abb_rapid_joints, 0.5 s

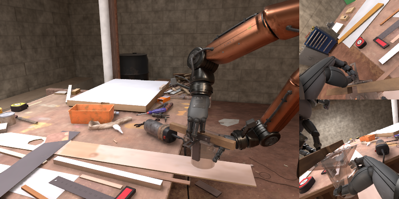R joints -55 87 -39 112 16 -66 103, 534 91 816, 51 79 -34, 84 -54 1, 71, tips 12 -2 104, 17 81 105, 3 81 105, -11 80 102. L joints -4 55 15 75 -61 80 133, 566 146 901, 1 -14 -99, 2 -99 14, 0, tips 11 -34 103, 19 -44 103, 7 -50 105, -9 -36 47. Torso joints 73. Camera 531 717 1175, 26 -92 -28, -96 -27 -1
T_ROB_R: MoveAbsJ [-55.0,87.2,-39.3,111.7,15.6,-66.0,102.9], vmax, fine, tool0;
T_ROB_R: g_MoveTo 70.7;
T_ROB_R: Set_thumb [12.3,-2.4,104.4];
T_ROB_R: Set_index [17.1,81.1,105.1];
T_ROB_R: Set_middle [2.9,80.8,105.3];
T_ROB_R: Set_ring [-11.0,79.7,102.1];
T_ROB_L: MoveAbsJ [-3.8,54.8,14.6,74.9,-60.5,79.7,133.1], vmax, fine, tool0;
T_ROB_L: g_MoveTo 0.0;
T_ROB_L: Set_thumb [10.7,-34.0,103.2];
T_ROB_L: Set_index [19.0,-43.6,103.2];
T_ROB_L: Set_middle [6.9,-49.6,104.9];
T_ROB_L: Set_ring [-8.7,-36.3,46.8];
Set_torso [72.8];

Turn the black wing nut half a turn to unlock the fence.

T_ROB_R: MoveAbsJ [-55.1,87.2,-39.2,111.7,15.8,-66.1,102.9], vmax, fine, tool0;
T_ROB_R: g_MoveTo 55.7;
T_ROB_R: Set_thumb [14.3,35.8,101.3];
T_ROB_R: Set_index [16.9,57.4,105.1];
T_ROB_R: Set_middle [3.2,69.2,105.2];
T_ROB_R: Set_ring [-10.6,74.6,102.5];
T_ROB_L: MoveAbsJ [-4.6,56.6,14.0,71.4,-58.3,82.4,136.1], vmax, fine, tool0;
T_ROB_L: Set_thumb [17.2,-50.7,95.7];
T_ROB_L: Set_index [18.5,-40.3,102.1];
T_ROB_L: Set_middle [4.8,-36.6,98.4];
T_ROB_L: Set_ring [-8.7,-36.4,46.7];
